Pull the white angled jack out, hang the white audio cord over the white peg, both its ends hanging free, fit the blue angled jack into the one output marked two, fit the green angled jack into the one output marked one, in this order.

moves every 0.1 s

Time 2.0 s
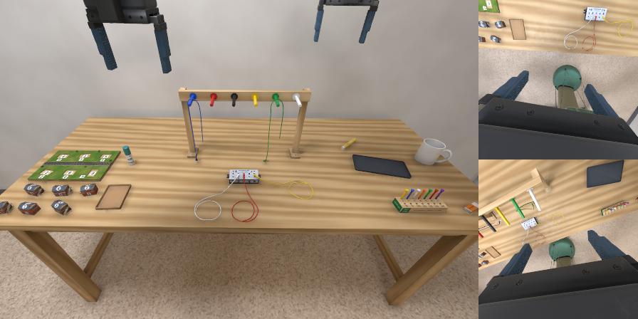C539 R567532423500600500598500482110e633495315 L448535366500600500598500482110e346471291

R501499498 L501499498
hold
L498499499
L495499501501499500500
R501498498 L490500503502498500500
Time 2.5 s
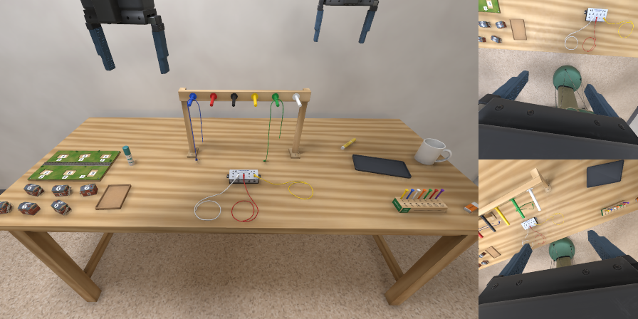C539 R567532423500600500598500482110e633495315 L446535367500600501598500483110e345472290

L486502504502497499500
L482503506503496499500
L478505507503495499500
L475506508503495499500e490511496
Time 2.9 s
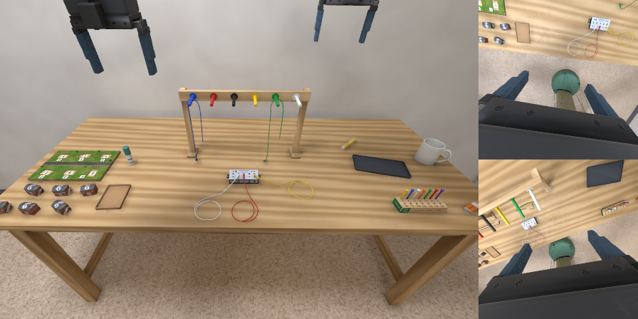C539 R567532423500600500598500482110e633495315 L437538370502600504599499489110e339477287

L472508509504494499500e488513494
L470509510505494499500e484517493
L467512510505493498500e483521494
L465515510504493498500e482523493
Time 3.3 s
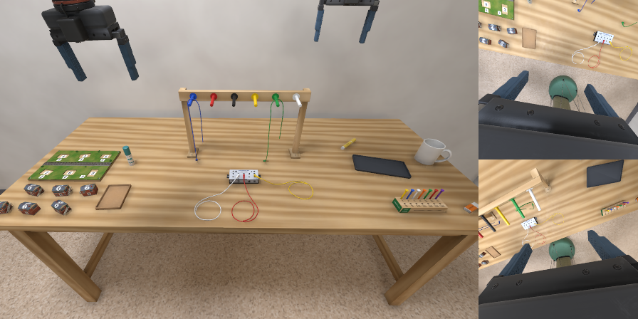C539 R568532423500600500598500482110e634495315 L424543375504599511600496498110e331485282

L463519510504493498500e481527493
L464521510505493498500e482529493
L464524510505493498500e482532493
L466527509505493498500e482535494
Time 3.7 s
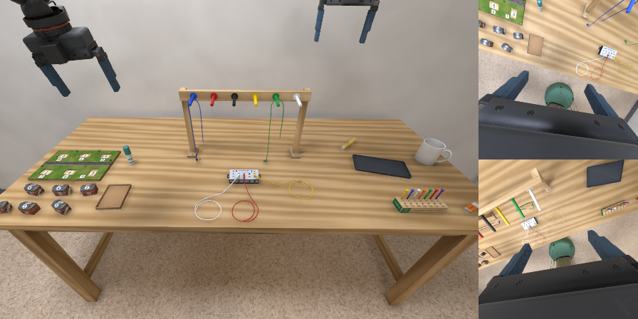C539 R568532423500600500598500482110e634495315 L408553380506598518599492508110e322500276

L468530508504493498500e483537496
L470534508504493498500e484539497
L474536508504494498500e487539499
L479539508504494497500e488542500
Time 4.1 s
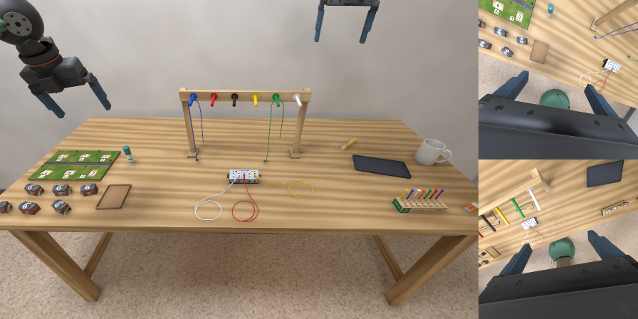C539 R568532423500600500598500482110e634495315 L396569385508597524598488516110e313520273

L484540507504495497500e491540501
L488543507504496498500e493534501
L493544507504497498500e495533503
L498543508505499498500e496542506
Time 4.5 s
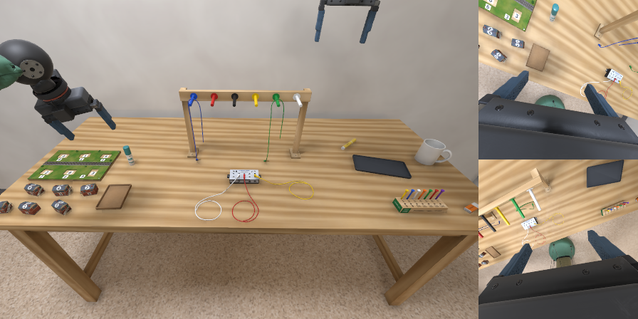C539 R568532423500600500598500482110e634496315 L392588389511595530596482521110e310537272

L501542512507502500500e498554512
L505540516508505502500
L512540518509507503500e503574521
L517537519510508503500e507572522
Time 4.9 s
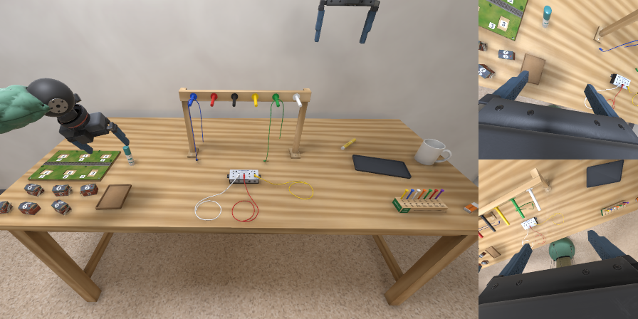C539 R568532423500600500598500482110e634495315 L395606397512591539598483511110e309554276

L523532518510509503500e510564523
L527529517509509503500e512556524
L532526516509509504500e514550526
L533522515509509504500e515544525
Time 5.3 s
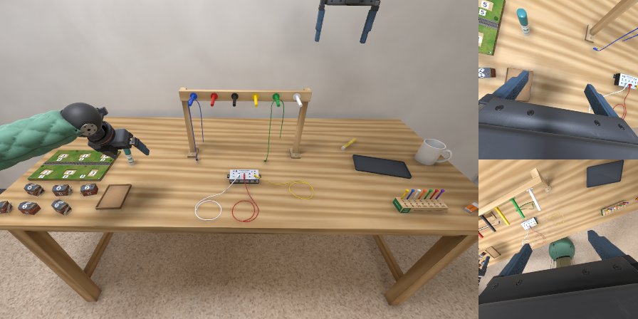C539 R568532423500600500598500482110e634495315 L405617404513587548599486498110e313574283

L535519514509509503500e516539525
L534516512509509503500e516533523
L534513511508509503500e516530523
L533510509507508503500e515525522
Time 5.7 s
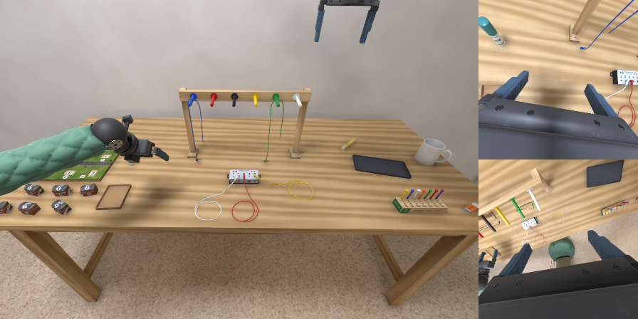C539 R568532423500600500598500482110e634495315 L421626410517581557598493482110e318586292

L531508507507507502500e516523521
L529506506507507502500e515521519
L524504504505506502500e513518516
L521502503504505502500e512514515
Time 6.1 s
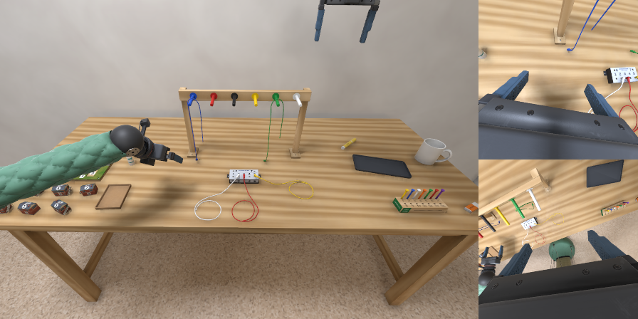C539 R568532423500600500598500482110e634495315 L431628413519577561596497473110e323592299

L517501502504504501500e510511512
L512500501503502501500e508509510
L507500500
L503499499501501500500
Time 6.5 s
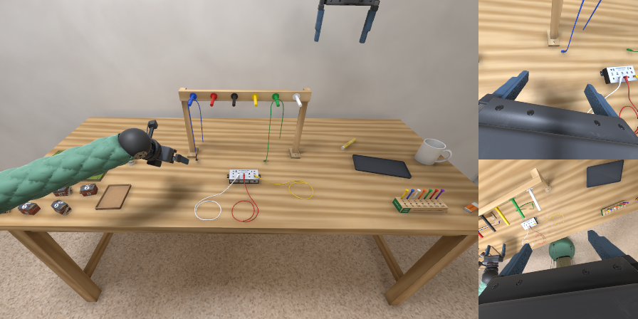C539 R568532423500600500598500482110e634495315 L436630414520574564595500469110e325595302

L501498499
L500497499500500500500
hold
R501499499500500500460 L501498499500500500460
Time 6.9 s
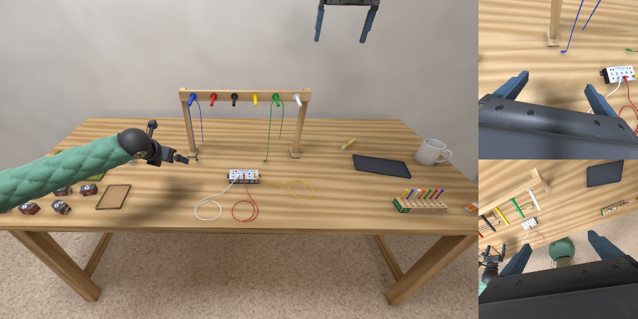C539 R568532423500600500598500482110e634495315 L436629414521574564595500469110e325595302

R497505498500501500460 L501499499500500500460
R491512496500502500460 L500499499500500500460
R481525493500503500460 L500498499500500500460
R471537490501505500470 L501498498500500500460
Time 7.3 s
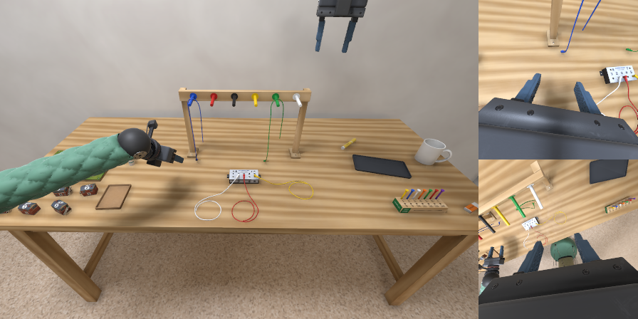C539 R561540421500600500598500478052e634497316 L436629414521574563595500469055e325595302

R466545489500506500500e491515515 L501498498500500500474
R464548489500506501500e488515517
R463548488500506501500e486516519
R463550488500506500500e484519520
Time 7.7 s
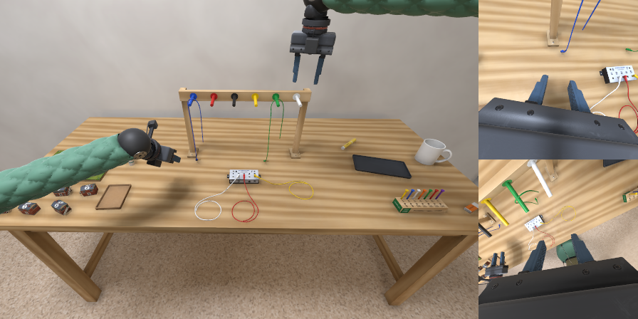C539 R546561417500600500595500469050e631502321 L436630414521574563595500469040e325595302

R463548488500506500500e482519521
R463549488500506500500e480520522
R463549488501506501500e479519522
R464548489501506501500
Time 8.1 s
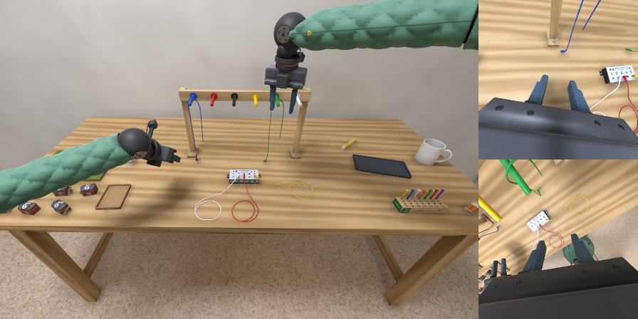C539 R530583412500600500592500461050e625508327 L436629414521574563595500469040e325595301

R463548488500506500500 L501498499
R464547488500506500500
R464547489500506501500e471523523
R463548489500507501500
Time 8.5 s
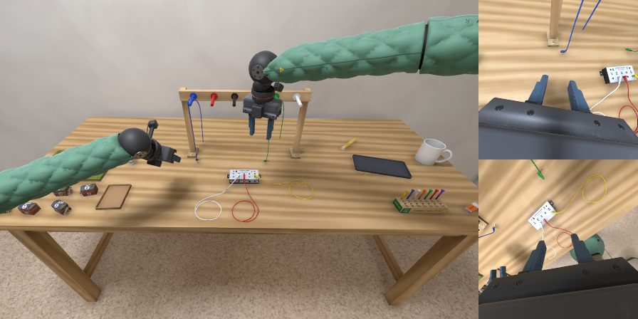C539 R514604408500600499588500452050e616515335 L437630414521574563595500469040e325595302

R464549489501507500500
R465548489501506500500
R471545494500504501500e469528519
R476545499500504501500
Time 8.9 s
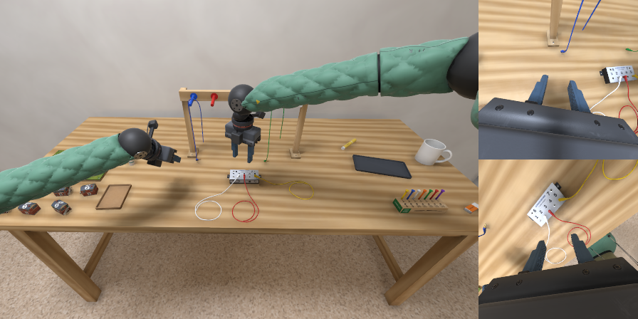C539 R500625405500600500584500445050e604525343 L437630414521574563595500469040e326595302

R486540508
R494537513
R499531514
R501524513
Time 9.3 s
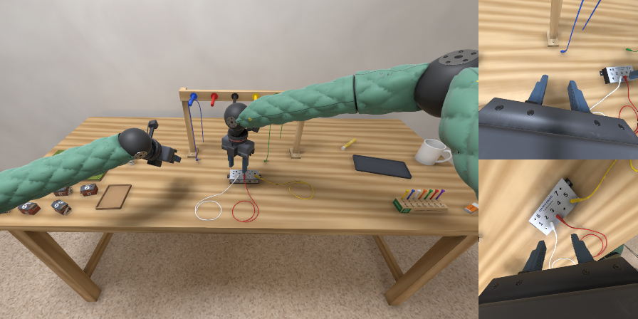C539 R497640411500600500583500444050e598535347 L437630414521574563595500469040e326595301

R501517509
R500510505
R500504502
R501500500
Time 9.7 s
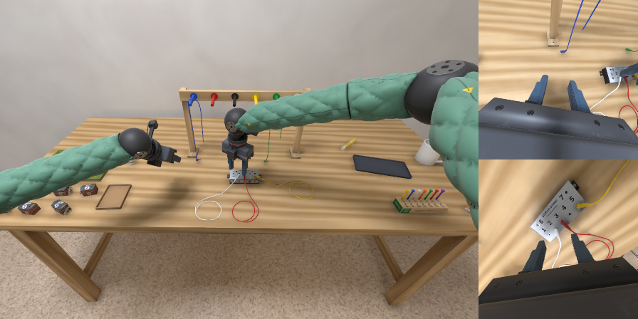C539 R497645413500600500583500444050e596540349 L437630414521574563595500469040e326595301

hold
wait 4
R501497498 L501497498
R502496498
L501497498
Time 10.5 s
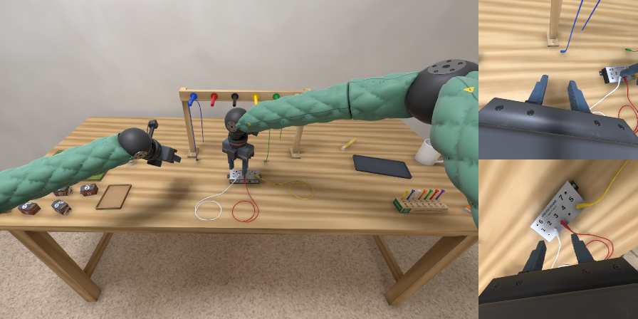C539 R497644413500600500583500444050e596540348 L437629414521574563595500469040e326595302

hold
hold
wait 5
R500503499500498500466
R500507500500496500500
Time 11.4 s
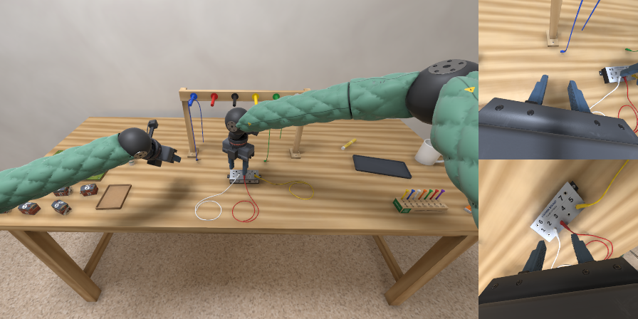C539 R498645413500600500584500445048e596540349 L437629414521574563595500469040e326595302

R500509501500494500500
R500509502500493500500
R500510501500494500500
R501510500501495500500e489510504
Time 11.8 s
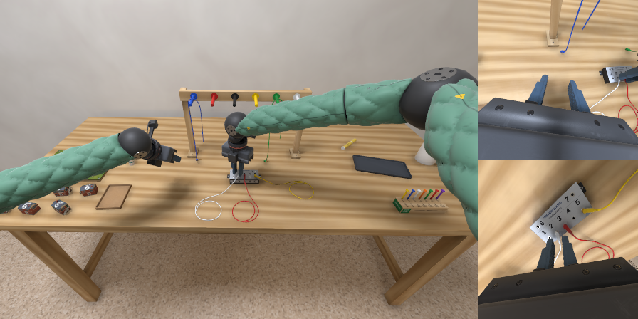C539 R497649414500600500588500452016e595544349 L437629413521574563595500469040e326595302

R501509500e489510504
R500507500
R501506499500500500500
R501504499500500500484
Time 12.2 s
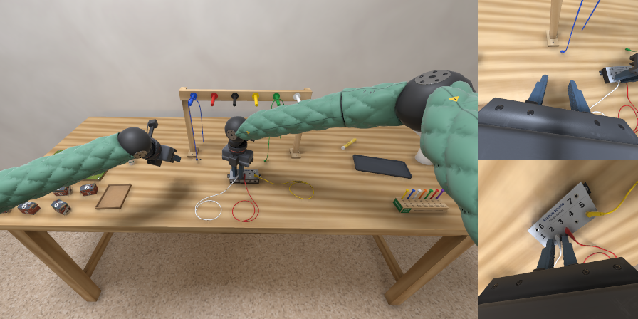C539 R497653414500600500589500455016e594545350 L437629413521574563595500469040e326595302

hold
hold
hold
hold
R500494498
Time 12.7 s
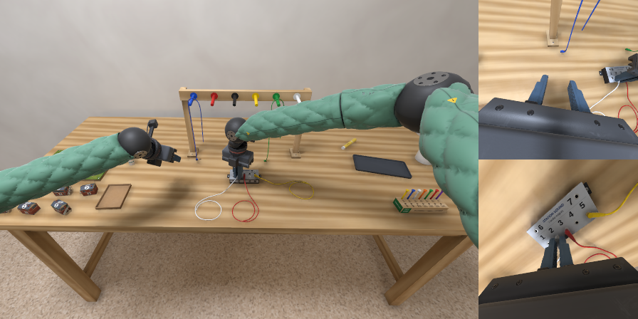C539 R497654414500600500589500455007e593545350 L437629413521574563595500469040e326595302

R500490498
R500486498
R500481497501499500500
R500467493505496498500
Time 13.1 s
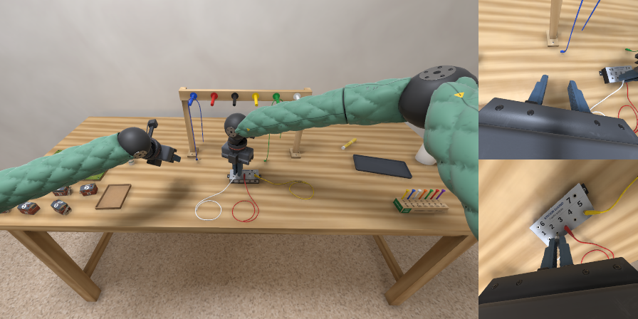C539 R497648414501600502590500456007e594542349 L437629413521574563595500469040e326594301

R500454489510493496500
R499442486514491495500e501453492
R498438484516490495500e500449489
R499435485516490495500e501449486
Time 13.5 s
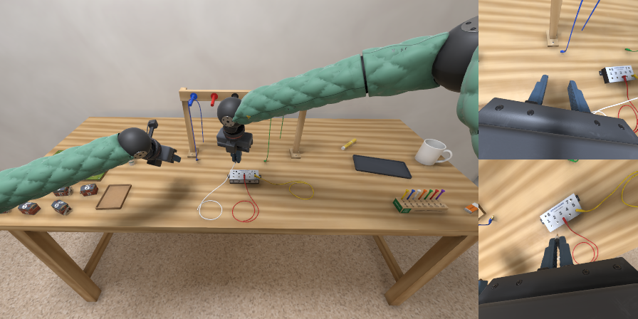C539 R496624408506597523595502469007e597522345 L437629413521574563595500469040e326594302

R501436486514490495500e502454485
R503436491513491496500e504457483
R505436494512491497500
R507435498511491497500
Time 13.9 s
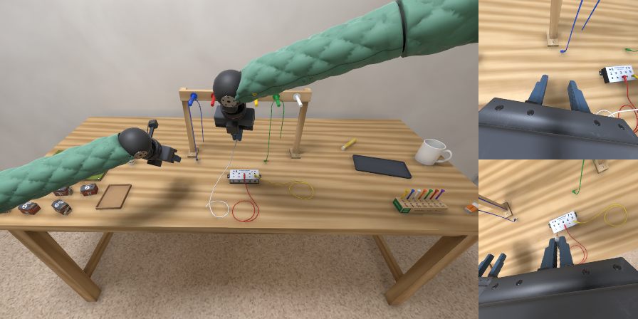C539 R497597405506590542598501483007e601501336 L437629414521574563595500469040e326595302

R509434501510492498500
R511435505509493499500e513473480
R513435507508493499500
R516440509507493499500
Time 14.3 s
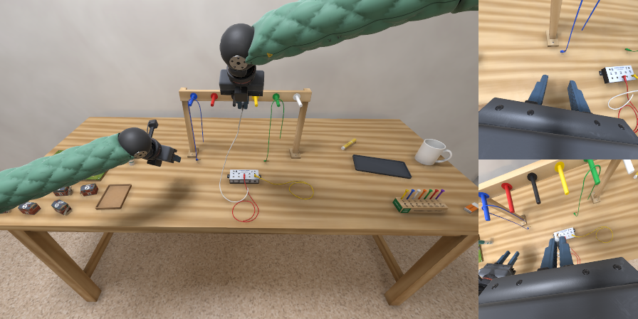C539 R502570408503584554600500494007e608487326 L437629414521574563595500469040e326595302

R519446511506493500500
R524453514506493500500e520494485
R527462515505494500500e520498487
R531469517505494500500e523504490
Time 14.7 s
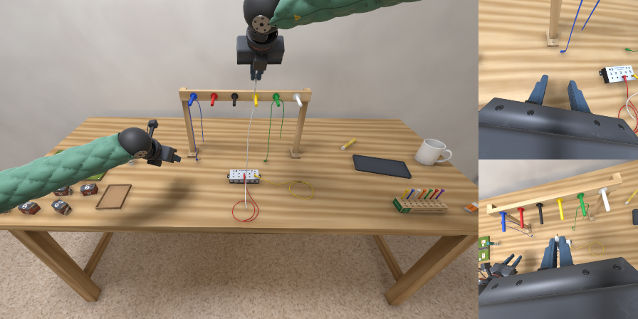C539 R512552414498580560600500504007e618483317 L437629414521574563595500469040e326595302

R536476519505494500500e525509491
R541486521504494500500
R544495521503494500500
R545500522503494500500 L501498499
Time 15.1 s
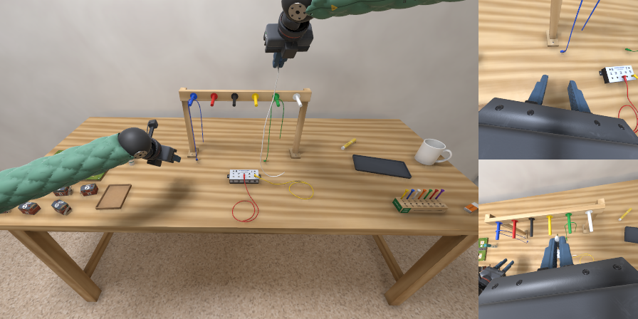C539 R529547424492577564599500513007e631487312 L437629414521574563595500469040e325595302

R544502522503495501500e524522496
R537503518503496501500e517518498
R529501513502497500500
R520501508501498500500
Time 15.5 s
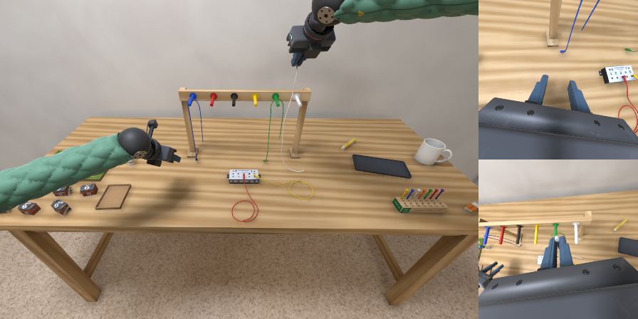C539 R543549432488574566598500518007e640494308 L436629414521574563595500469040e325595302

R512500504501499500500
R506500502
R503499500
hold
